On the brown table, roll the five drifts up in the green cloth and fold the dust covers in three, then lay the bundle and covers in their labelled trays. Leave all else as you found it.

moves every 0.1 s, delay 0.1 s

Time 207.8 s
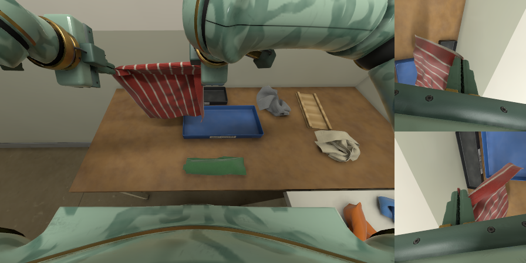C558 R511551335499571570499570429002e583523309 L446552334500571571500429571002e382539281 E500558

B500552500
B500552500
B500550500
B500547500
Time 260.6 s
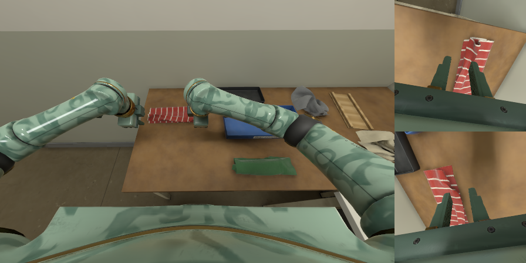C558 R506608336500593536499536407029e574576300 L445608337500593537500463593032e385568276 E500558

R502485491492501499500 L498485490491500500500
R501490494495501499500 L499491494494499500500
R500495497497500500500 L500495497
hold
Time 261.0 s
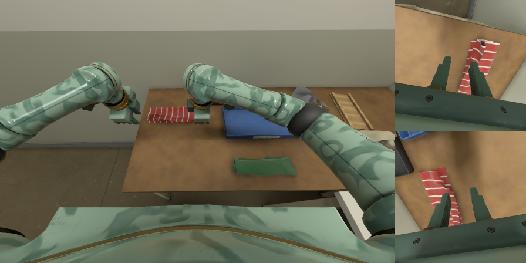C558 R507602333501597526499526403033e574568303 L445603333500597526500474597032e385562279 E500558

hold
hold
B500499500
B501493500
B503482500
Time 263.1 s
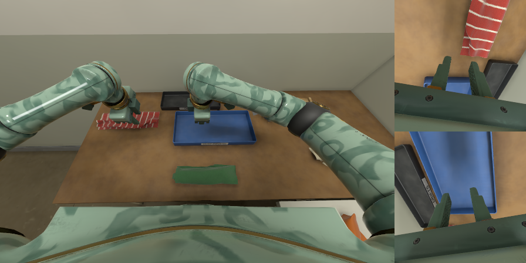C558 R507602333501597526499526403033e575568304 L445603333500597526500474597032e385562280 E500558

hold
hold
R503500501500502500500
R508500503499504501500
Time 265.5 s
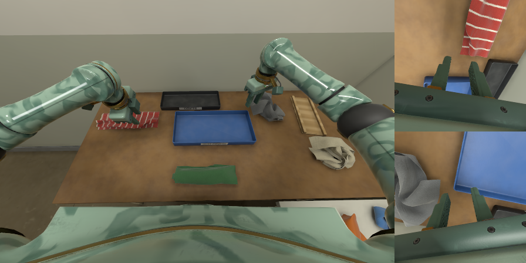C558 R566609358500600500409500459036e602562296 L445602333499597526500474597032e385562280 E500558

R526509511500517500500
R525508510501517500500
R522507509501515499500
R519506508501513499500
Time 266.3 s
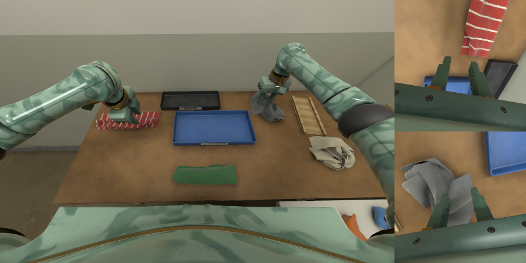C558 R583616366500600500400500499036e602562296 L445602333499597526500474597032e385562280 E500558

hold
hold
R500501500500496500500
R500502500500492500500
R499503501500487500500
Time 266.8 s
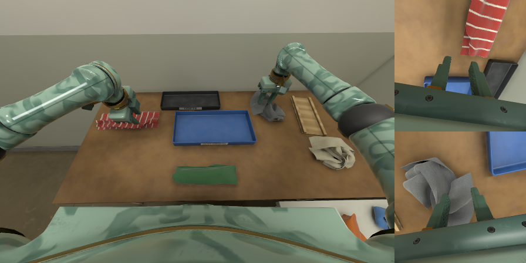C558 R583616366500600500400500497036e601562296 L445602333499597526500474597032e385562280 E500558

R498504501500483500503
R498504501500482500500
R499504501500482500500
R498504501500482500500
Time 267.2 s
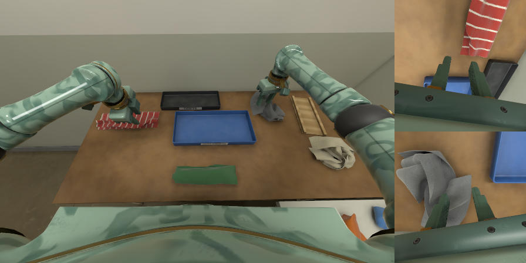C558 R583618367500600500403500474039e600563297 L445602333499597526500474597032e385562280 E500558

R498504502500482500500
R498504502500482500500
R498504501500482500500
R499504501500482500500
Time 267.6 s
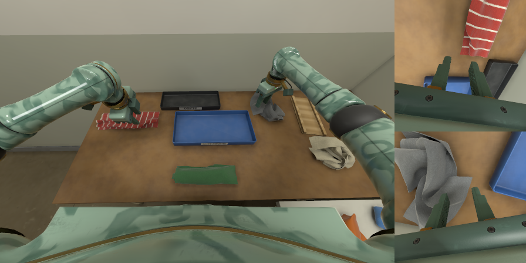C558 R582620368500600500415500448039e598564297 L445602333499597526500474597032e385562280 E500558

R499504501500482500500
R498504501500482500500
R498504502500482500500
R499504502500482500500
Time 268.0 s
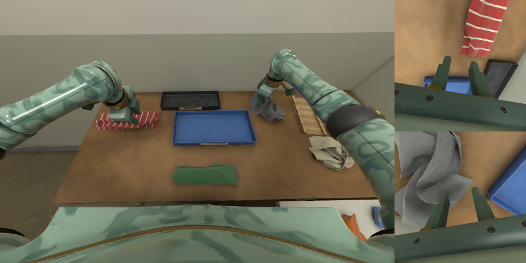C558 R581622368501600500433500426039e597565298 L445602333499597526500474597032e385562280 E500558

R499504501500482500500
R499504501500482500500
R499505501500482501503
R499508501500482501500
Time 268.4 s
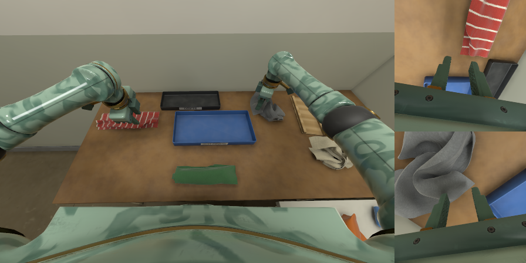C558 R581624369501600500456501410039e595566298 L445602333499597526500474597032e385562280 E500558

R499511501500482500500
R499512501500482500500
R499512501500482500500
R500512501500487500500
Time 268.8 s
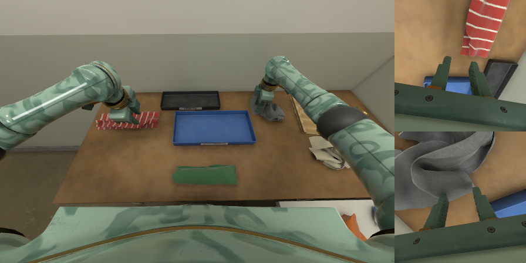C558 R580629370500600500483500402042e592567299 L445602333499597526500474597032e385562280 E500558

R500510500500492500500
R500507500
R500505500500499500497
hold
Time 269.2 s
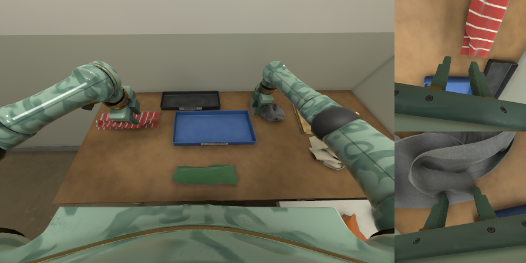C558 R580633370500600500497500400042e590568299 L445602333499597526500474597032e385562280 E500558

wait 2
R500500499
hold
R500500500500501500503
hold
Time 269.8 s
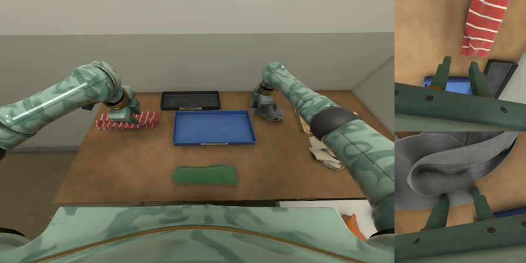C558 R580634370500600500497500400039e590568299 L445602333499597526500474597032e385562280 E500558

hold
R500499499500500500497
R500500499
R500501500
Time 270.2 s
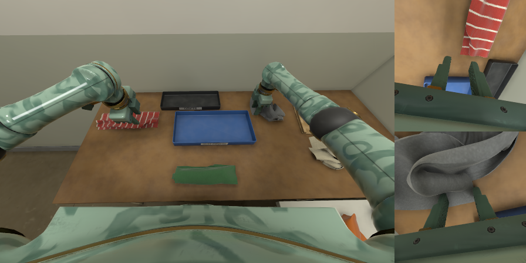C558 R580634370500600500496500400041e589568299 L445602333500597526500474597032e385562280 E500558

R500502500
R500504499
hold
hold
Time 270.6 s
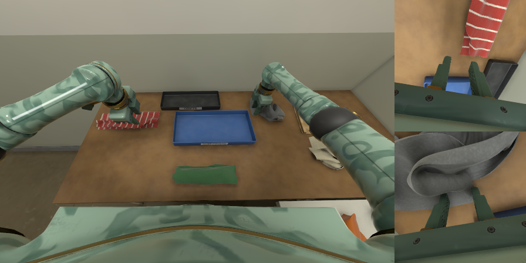C558 R580634371500600501496501400039e589568300 L445602333500597526500474597032e385562280 E500558

R500503499500500500503
R500504499
R500504499500500500496
R500504500
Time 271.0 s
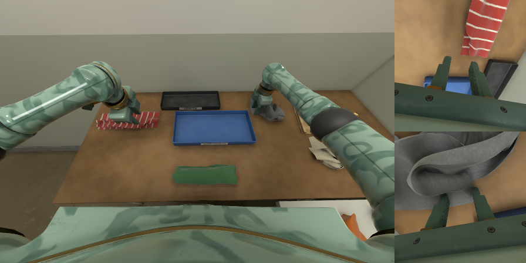C558 R580634371500600501496501400039e590569299 L445602333500597526500474597032e385562280 E500558

R500504501500500500490
R500504502500500500490
R501503502500500500491
R500504502
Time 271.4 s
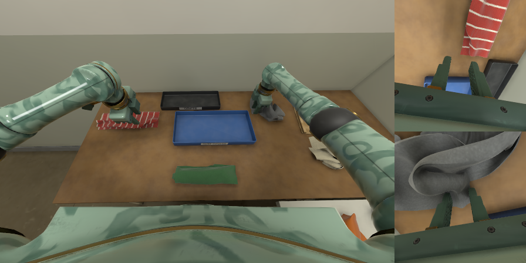C558 R580634371500600502496502400029e589568300 L445602333500597526500474597032e385562280 E500558

R500504502500500499490
R500503502500500499494
R500503502500500500491
R500504502
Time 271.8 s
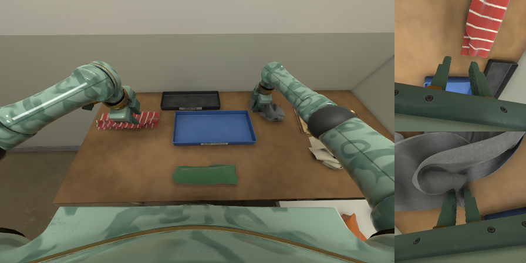C558 R580634372501600502496502400014e588568301 L445602333500597526500474597032e385562280 E500558

R500504501500500500495
R501504502
R501503502
R500504501
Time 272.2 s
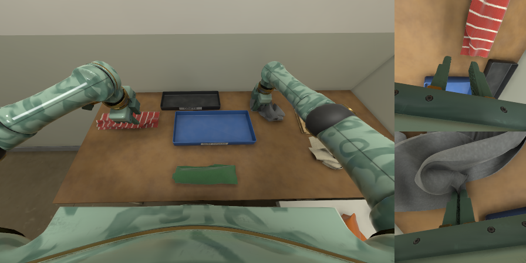C558 R580634374500600502496502400002e586567302 L445602333500597526500474597032e385562280 E500558

hold
hold
hold
hold
R501501499
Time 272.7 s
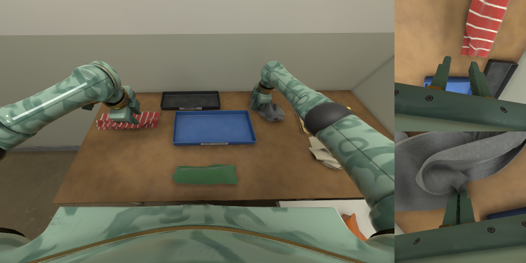C558 R580634374500600502496502400002e585567302 L445602333500597526500474597032e385562280 E500558

R501497499 L501499500500500499503
R501490498502499500500 L501498500499501498503
R501482497503499500500 L500497500499501497500
R502475496503499500500 L501496500499501496500
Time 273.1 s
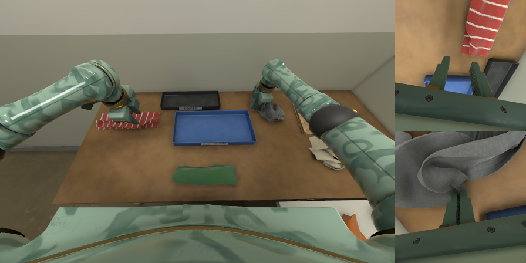C558 R580631373501600504497504400002e589567300 L445602333502597525500475597035e384562279 E500558

R502469497504499500500 L502495500499501495500
R502465496505499500500 L501495501499501494500
R502463495505499501500 L501495500498501494503
R501462495505499501500 L502494500498501494500
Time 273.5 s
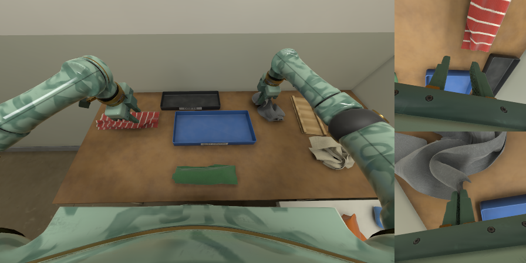C558 R581617371501599511499511401002e599566296 L445600333510597523500477597038e383561278 E500558

R499461495505498501500 L503493501498502494503
R497460494508498502500 L503493500498502492500
R495458494511498503500 L504493500498502490503
R493456493513498503500 L505494499497502489500
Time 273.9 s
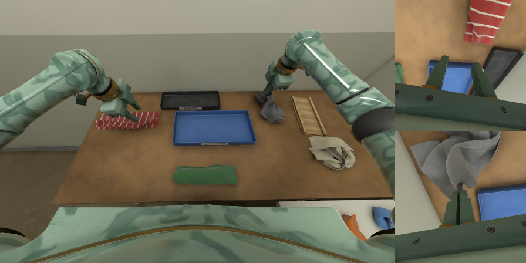C558 R581599369499597522501522403002e608562292 L447597334521596519500480598044e382561276 E500558

R492456493513498504500 L505494499497501488503
R491456493513498505500 L505493500498501488500
R490456492513498504500 L504492500498502488500
R490456492513498504500 L505492499497502488500
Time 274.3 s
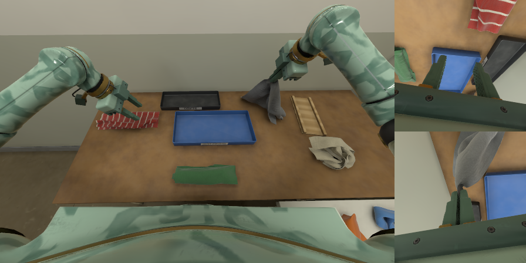C558 R577580365493591542502542409002e616558286 L449594334539591515499484599047e380561273 E500558

R490455492514498504500 L505492500497501489506
R488456492514498504500 L505492500498501489500
R486457491514498504500 L505492499498502488500
R482459491513498504500 L506492499497502488500
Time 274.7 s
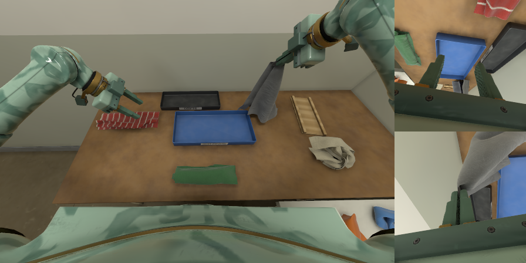C558 R572560361486579559502560420002e621553283 L451591334554583510499488599053e379562271 E500558

R479462490512498504500 L506493500497501489503
R478469490510499503500 L505493500498501491500
R477474490507499501500 L504494499499501492500
R475477490506498501500 L504495500499500493500
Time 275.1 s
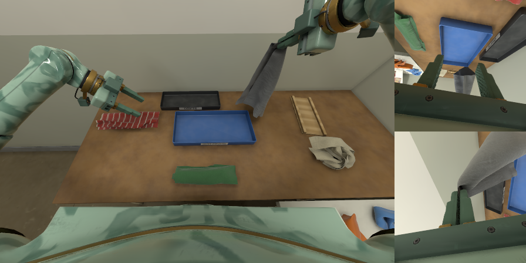C558 R563545357482568571500573431002e622550283 L453588334567574506500492600056e379563270 E500558

R474479490505498501500 L504495500498500494500
R473482490505499501500 L505495499498500494500
R472483490505499501500 L504495500499500494503
R471484490505498501500 L504495500499500495500
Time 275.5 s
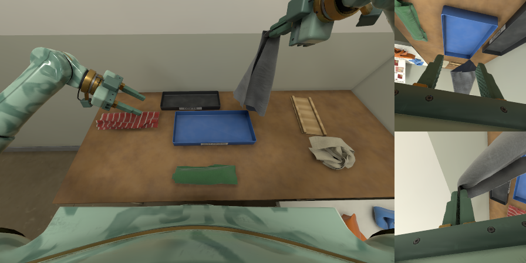C558 R551536352479561576500578437002e618545289 L455586334574567504499495600056e379565270 E500558

R471484490505498501500 L504495499499500495500
R472484489505499501500e483490515 L504495499499500494500
R472483489505499501500e481488515 L504496500499500494500
R471483490505499501500e480487515 L504496500498501494500
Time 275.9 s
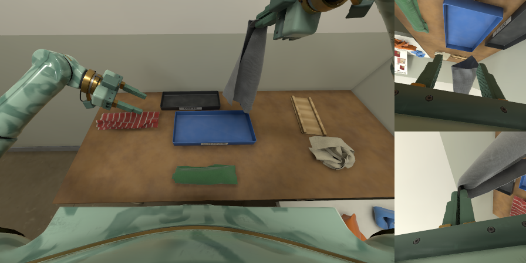C558 R538529348477555580500582443002e611540295 L457584334579561503499497600059e380566269 E500558

R472484490505499501500 L505495500498501494500
R474485490505499501500 L504495500499500495500
R476486491505498501500 L504496499499500495500
R480488492504499500500 L503497499499500496500
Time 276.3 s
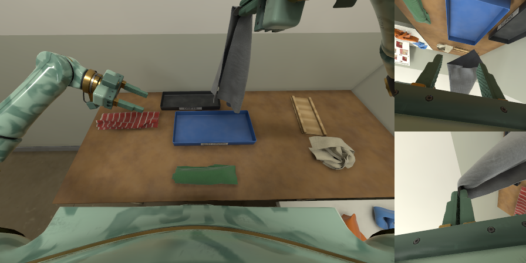C558 R526523344475549583500586449002e602534301 L459582334584554501500499600059e381568270 E500558

R485491494503499500500 L502497499499500497500
R490494496
R494496497 L501499500500500499500
L501499500
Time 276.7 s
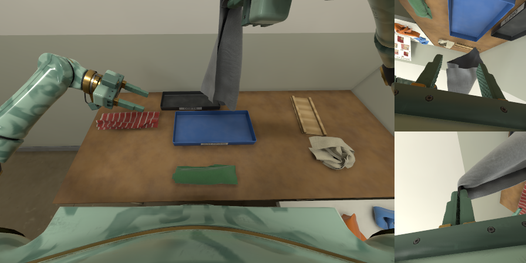C558 R520519342474546585501588452002e597530304 L460581334586551500500500600059e381569269 E500558

hold
hold
hold
R500499499501500500500
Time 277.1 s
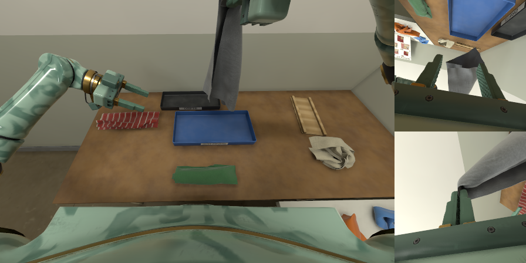C558 R520519341474546585501588452002e596529304 L460581334586550500500500600059e381569270 E500558

R501499499
hold
hold
hold
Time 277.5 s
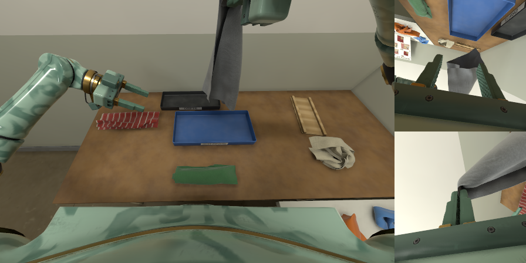C558 R520519341474546585501588453002e597529304 L460581334586550500500500600059e381569270 E500558

hold
hold
hold
hold
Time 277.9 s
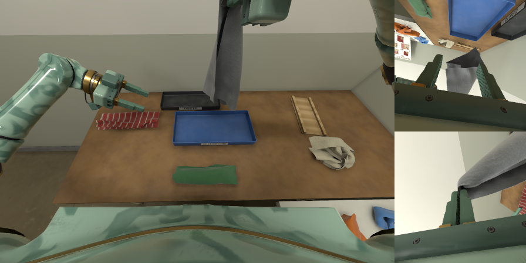C558 R520519341474546585501588453002e597529304 L460581334586550500500500600059e381569270 E500558

hold
hold
hold
hold
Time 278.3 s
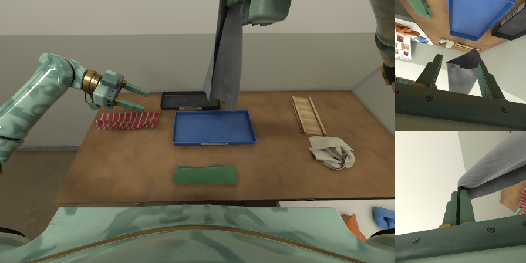C558 R520519341474546585501588453002e597529304 L460581334586550500500500600059e381569270 E500558

hold
hold
hold
hold
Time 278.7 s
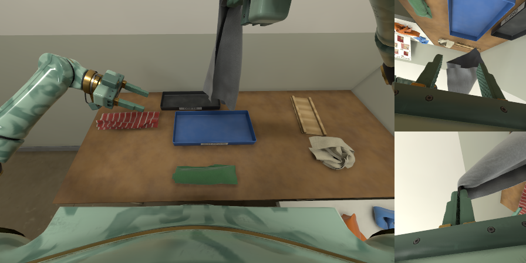C558 R520519341474546585501588453002e597529304 L460581334586550500500500600059e381569270 E500558

hold
hold
hold
hold
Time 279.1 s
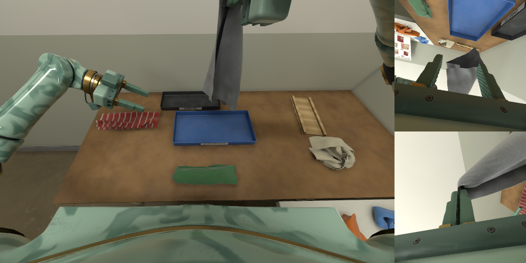C558 R520519341474546585501588453002e597529304 L460581334586550500500500600059e381569270 E500558

hold
hold
hold
hold
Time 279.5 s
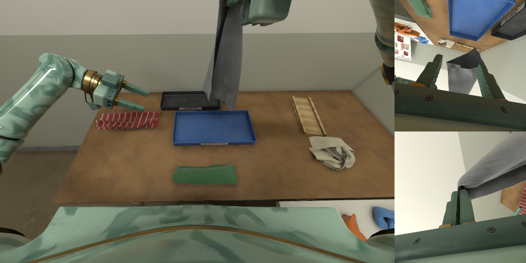C558 R520519341474546585501588453002e597529304 L460581334586550500500500600059e381569270 E500558

hold
hold
hold
hold
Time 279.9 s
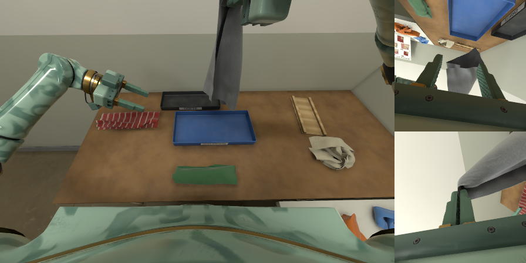C558 R520519341474546585501588453002e597529304 L460581334586550500500500600059e381569270 E500558

hold
hold
hold
hold
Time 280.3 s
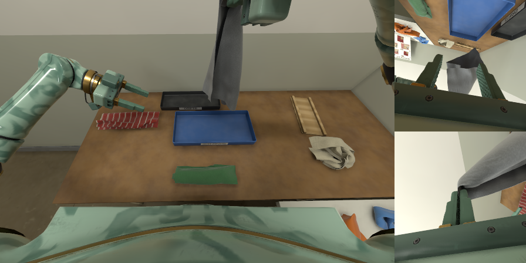C558 R520519341474546585501588453002e597529304 L460581334586550500500500600059e381569270 E500558

hold
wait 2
R500499500500501500500 L502499500500499499500
R500499501 L504499500500498499500
R500500502500502500500 L506498500501496499500
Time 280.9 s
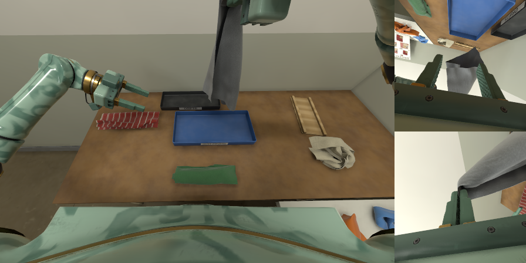C558 R520519342474546585500588453002e597529304 L460581334587550501499500600059e381569269 E500558

R500500504500503500500 L509497501501494498500
R500499505500503500500 L512496502502493497500
R500499506501504500500 L515495502502491497497
R500499507501505500500 L517495502502489497500
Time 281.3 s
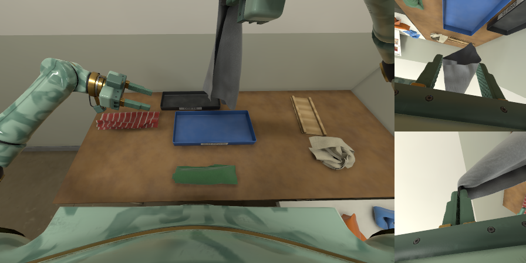C558 R520519344478546586498588452002e595528305 L465580335588547510489498599059e381570268 E500558

R500499508500506500500 L518495503502488496500
R500499508500506500500 L518495503502487496500
R500500508501506500500 L518495503503487496497e505511495
R500499508501506500500 L519495503503488496500
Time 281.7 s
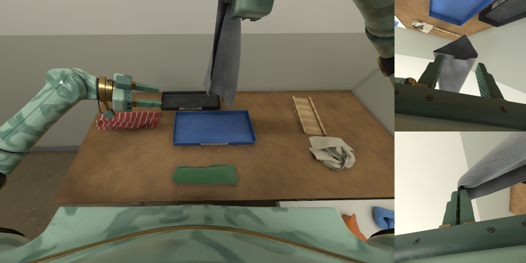C558 R520519348486546588494588453002e593526306 L473578336587541528471497596053e382573265 E500558

R501499508500505500500 L518494503502488496500
R500500508500505500500 L518494503502488496500
R500500508501506500500 L518495503503488496497
R500499508501506500500 L517495503503487496500
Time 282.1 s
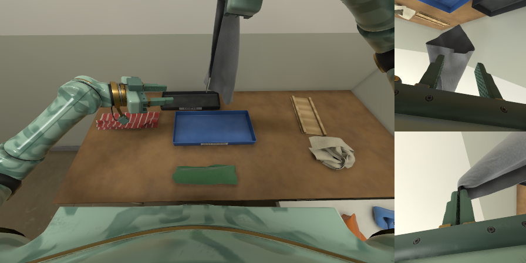C558 R520519352493546589490588454002e590524306 L481575338582535545453496588050e385578265 E500558

R500499508500505500500e491500503 L517494503503487496500
R501499508500505500500 L517494503503487496500
R501500508500506500500 L517494503502487496497
R500499507501506500500 L517494503502488496500
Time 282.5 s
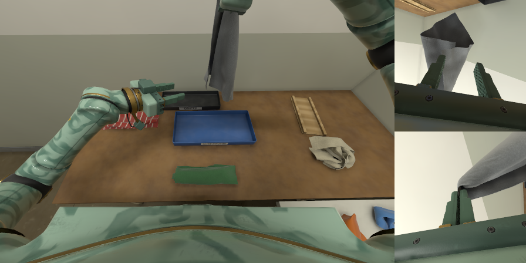C558 R520519356501546589486588455002e586523307 L489573339574527562437496577047e395589265 E500558

R499499507501506500500 L517494502503488496500
R500499507500505500500 L515495502503488496500
R500499506500504500500 L514495502502489497497
R500500505500504500500 L511496501501491497500
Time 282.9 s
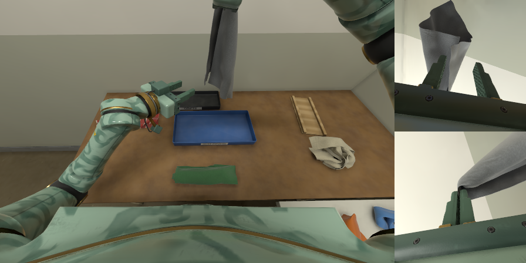C558 R520519359508546588482588456002e582521308 L496570340563520575424499565044e412601264 E500558

R500500504500503500500 L508497501501493498500
R500499502 L506498501501496499500
R500499501501501500500 L504498500501498499500
hold
